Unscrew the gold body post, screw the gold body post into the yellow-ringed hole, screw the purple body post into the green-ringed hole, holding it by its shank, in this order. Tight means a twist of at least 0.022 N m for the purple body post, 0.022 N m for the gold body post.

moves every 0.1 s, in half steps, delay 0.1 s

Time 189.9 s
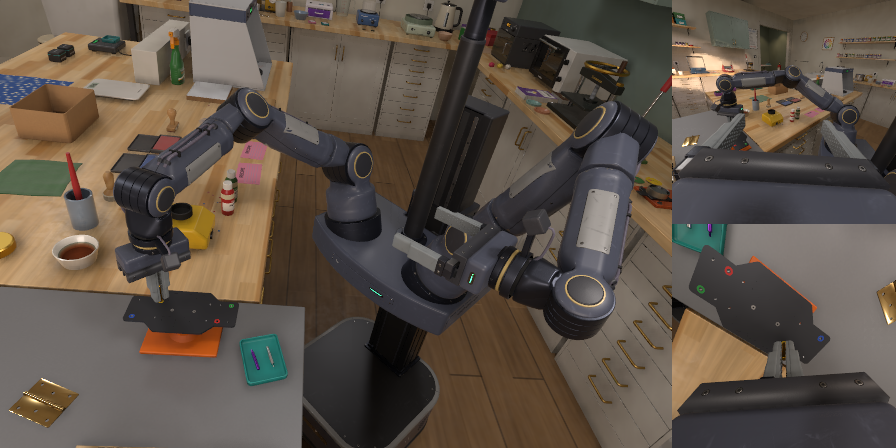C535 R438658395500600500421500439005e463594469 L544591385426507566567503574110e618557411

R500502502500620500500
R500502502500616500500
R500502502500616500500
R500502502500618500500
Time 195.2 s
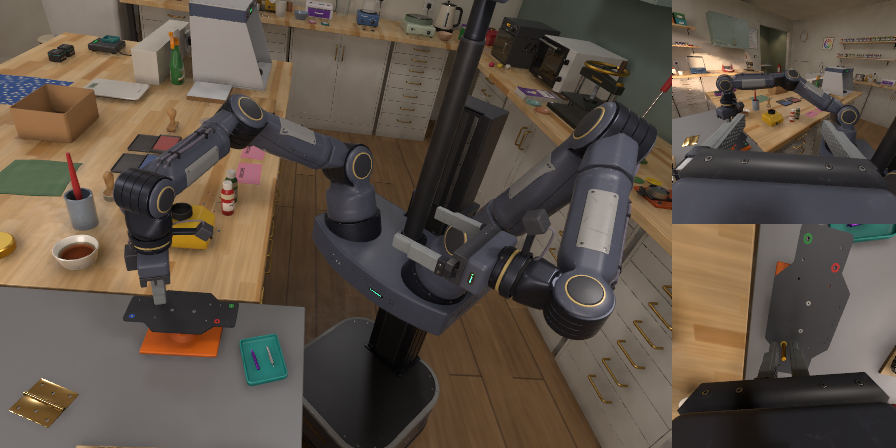C535 R438658395500600500533500406015e461598470 L544591385426507566567503574110e618557411

R502500502500464500500
hold
hold
R500500502500504500500
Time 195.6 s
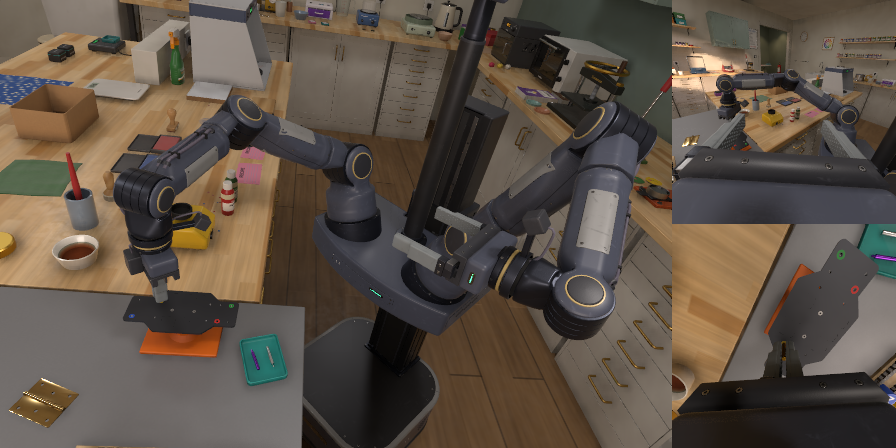C535 R438658395500600500561500421005e460598470 L544591385426507566567503574110e618557411

R500500502500524500500
R500500502500550502500
R500502502500582502500e502494502
R500502502500606500500
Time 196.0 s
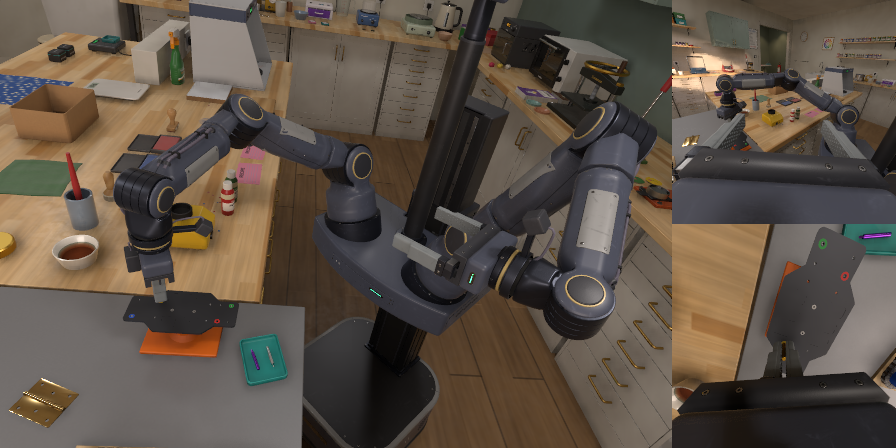C535 R438658395500600500537500407005e461598470 L544591385426507566567503574110e618557411

R500502502500614500500
R500502502500618502500
R500500502500620502500
R500500502500620500500e509492498
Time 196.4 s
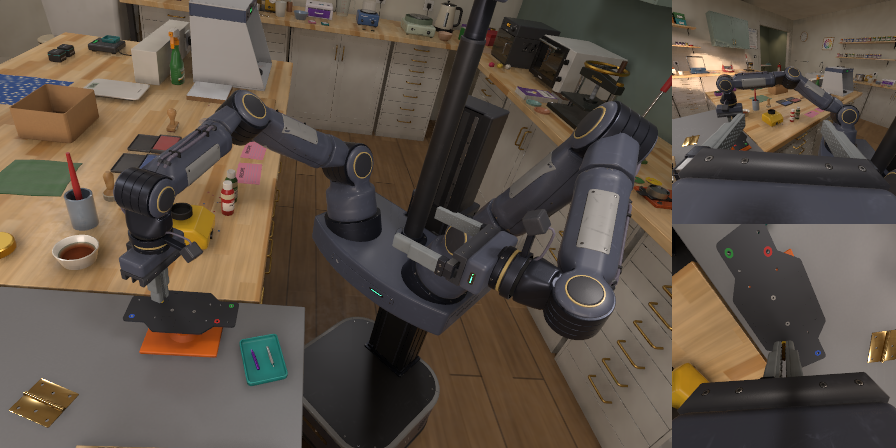C535 R438658395500600500454500411005e462595470 L544591385426507566567503574110e618557411

R500500502500618500500
R500500502500616500500
R502502502500620500500
R502500502500620500500
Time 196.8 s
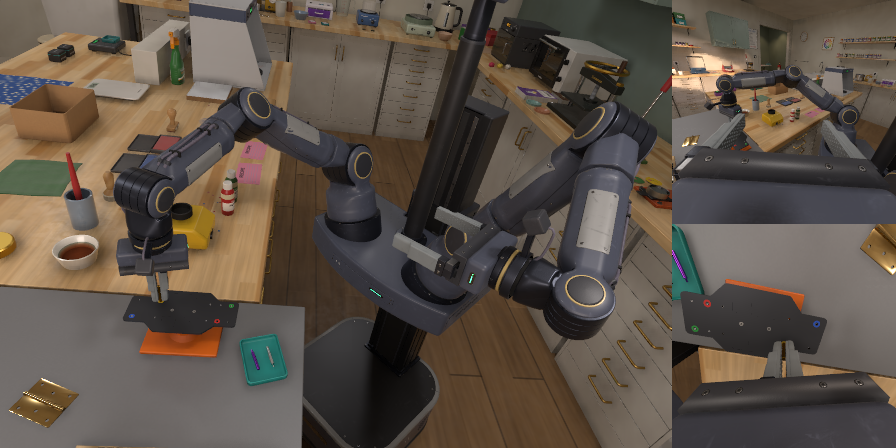C535 R438658395500600500402500480005e464593469 L544591385426507566567503574110e618557411

R502500502500618500500e509490494
R502500502500618500500
R502500502500618500500
R502502502500618498500
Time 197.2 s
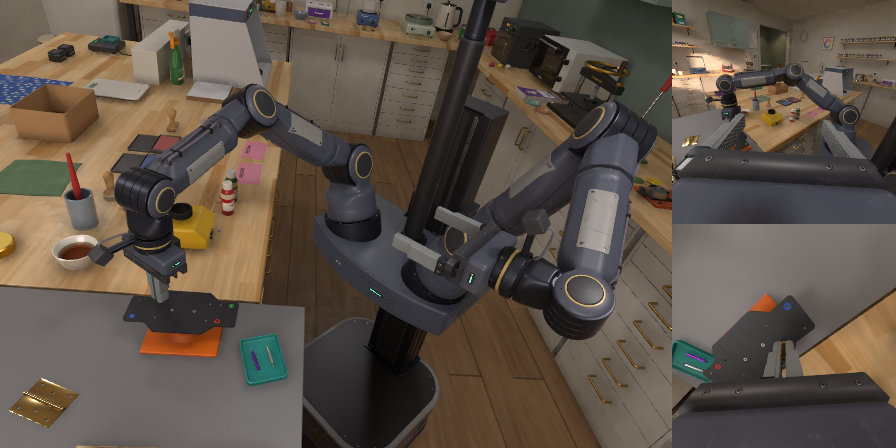C535 R438658395500600500423500564005e467590468 L544591385426507566567503574110e618557411

R502500502500618498500
R502500502500620500500e511492494
R502500502500616500500
R502500502500616500500
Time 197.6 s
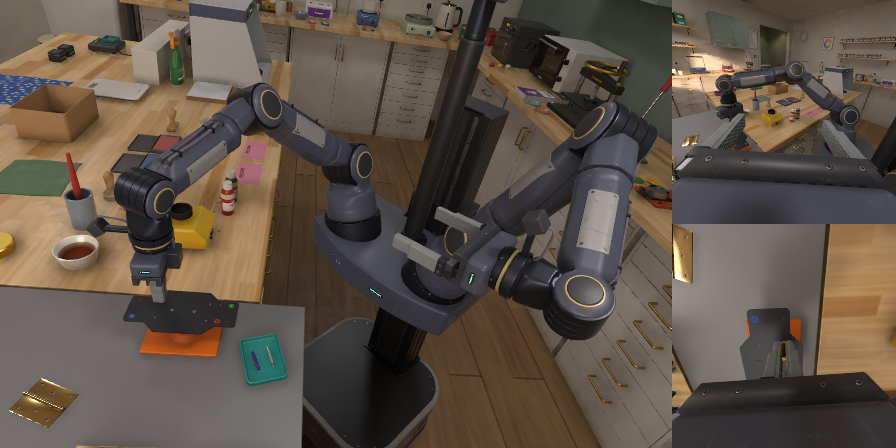C535 R438658395500600500501500600005e470588466 L544591385426507566567503574110e618557411

R502500502500618500500
R502500502500620500500
R502500502500620500500
R502500502500620500500e512494492
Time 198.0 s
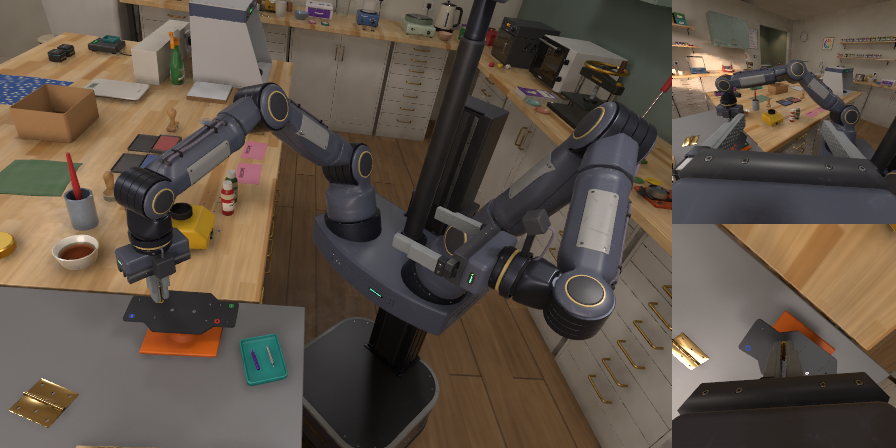C535 R438658396500600500578500563005e473586464 L544591385426507566567503574110e618557411

R502500500500618500500
R502500500500614500500
R502500500500594500500
R500500502498568500510
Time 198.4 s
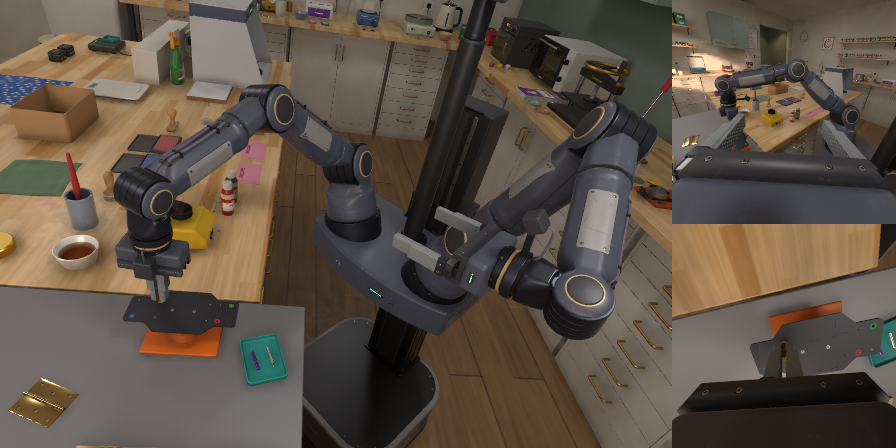C535 R438658396500600501598500482005e476585462 L544591385426507566567503574110e618557411

R500500502498536500500
R500500502500512502500
hold
hold
